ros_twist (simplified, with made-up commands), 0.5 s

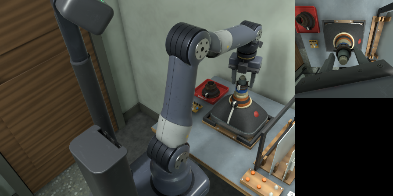R 495 -1 235, 0 0 -100, 30 -96 -1, 58. Camera -309 -427 960, 45 60 -66, 72 -69 -13

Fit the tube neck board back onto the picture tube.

twist: {linear: {x: 0.000, y: 0.000, z: 0.084}, angular: {x: 0.00, y: 0.00, z: -0.08}}
gripper: {position: 0.058}
